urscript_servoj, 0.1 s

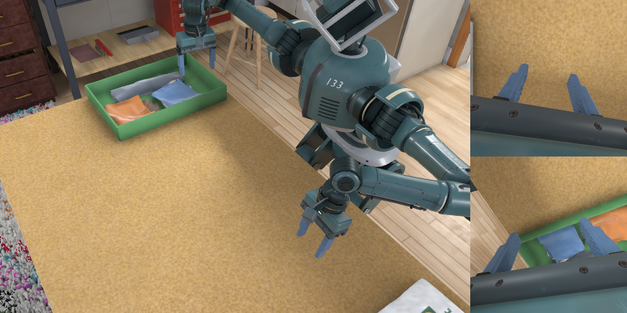R joints 133 67 -105 115 -65 105 -36, 360 -303 248, 2 0 -100, 100 -10 2, 90. L joints 117 82 -105 123 -90 86 41, 400 352 140, 27 -1 -96, 0 -100 1, 60. Torso joints 279. Base. Camera 871 787 999, -37 -62 -69, -86 51 1
servoj([2.3260, 1.1719, -1.8267, 1.9994, -1.1348, 1.8375, -0.6243]) # right
rq_move(47) # right
servoj([2.0388, 1.4354, -1.8313, 2.1457, -1.5755, 1.4947, 0.7072]) # left
rq_move(117) # left
set_torso([0.279])
set_base([0.000, 0.000, 0.0000])

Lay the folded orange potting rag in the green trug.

servoj([2.3233, 1.1609, -1.8039, 2.0653, -1.0688, 1.7953, -0.4873]) # right
set_base([0.000, 0.000, 0.0003])
